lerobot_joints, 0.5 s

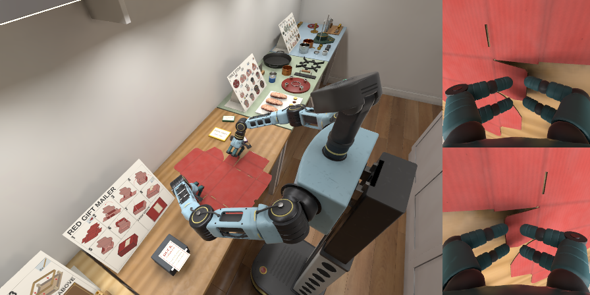R joints 60 29 -83 53 93 -58 -73, 569 -176 25, 5 33 -94, -1 94 33, 15, tips 19 -18 111, 19 13 109, -19 13 109, -19 -18 112. L joints 61 28 -84 52 93 -59 -73, 571 172 25, 4 -33 -94, 1 94 -33, 14, tips 19 18 110, 19 -12 108, -19 -12 108, -19 18 111. Torso joints 768. Base. Camera 21 534 1059, 46 -51 -73, -78 -62 -7
{"right_j1.pos": 60.5, "right_j2.pos": 29.3, "right_j3.pos": -83.3, "right_j4.pos": 53.3, "right_j5.pos": 92.5, "right_j6.pos": -58.5, "right_j7.pos": -72.9, "right_grip.pos": 13, "right_thumb_x.pos": 18.6, "right_thumb_y.pos": -18.2, "right_thumb_z.pos": 111.4, "right_index_x.pos": 18.6, "right_index_y.pos": 12.6, "right_index_z.pos": 108.6, "right_middle_x.pos": -18.6, "right_middle_y.pos": 12.5, "right_middle_z.pos": 108.6, "right_ring_x.pos": -18.6, "right_ring_y.pos": -18.1, "right_ring_z.pos": 112.4, "left_j1.pos": 60.7, "left_j2.pos": 28.4, "left_j3.pos": -83.6, "left_j4.pos": 52.3, "left_j5.pos": 92.8, "left_j6.pos": -58.6, "left_j7.pos": -73.5, "left_grip.pos": 13, "left_thumb_x.pos": 18.6, "left_thumb_y.pos": 17.8, "left_thumb_z.pos": 110.4, "left_index_x.pos": 18.6, "left_index_y.pos": -12.3, "left_index_z.pos": 108.2, "left_middle_x.pos": -18.6, "left_middle_y.pos": -12.3, "left_middle_z.pos": 108.2, "left_ring_x.pos": -18.6, "left_ring_y.pos": 17.7, "left_ring_z.pos": 111.4, "t1.pos": 767.6, "forward.pos": 0.0, "left.pos": 0.0, "turn_left.pos": 0.0}

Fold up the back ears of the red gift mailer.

{"right_j1.pos": 63.0, "right_j2.pos": 28.2, "right_j3.pos": -84.2, "right_j4.pos": 62.6, "right_j5.pos": 87.0, "right_j6.pos": -57.2, "right_j7.pos": -61.5, "right_grip.pos": 4, "right_thumb_x.pos": 18.5, "right_thumb_y.pos": -12.0, "right_thumb_z.pos": 108.3, "right_index_x.pos": 18.6, "right_index_y.pos": 10.9, "right_index_z.pos": 108.0, "right_middle_x.pos": -18.6, "right_middle_y.pos": 11.2, "right_middle_z.pos": 107.7, "right_ring_x.pos": -18.6, "right_ring_y.pos": -11.7, "right_ring_z.pos": 108.1, "left_j1.pos": 63.4, "left_j2.pos": 27.4, "left_j3.pos": -84.6, "left_j4.pos": 61.9, "left_j5.pos": 87.2, "left_j6.pos": -57.4, "left_j7.pos": -61.6, "left_grip.pos": 4, "left_thumb_x.pos": 18.6, "left_thumb_y.pos": 11.9, "left_thumb_z.pos": 107.6, "left_index_x.pos": 18.6, "left_index_y.pos": -11.0, "left_index_z.pos": 107.9, "left_middle_x.pos": -18.6, "left_middle_y.pos": -11.0, "left_middle_z.pos": 107.9, "left_ring_x.pos": -18.6, "left_ring_y.pos": 11.1, "left_ring_z.pos": 107.9, "t1.pos": 766.9, "forward.pos": -0.1, "left.pos": 0.1, "turn_left.pos": 0.0}
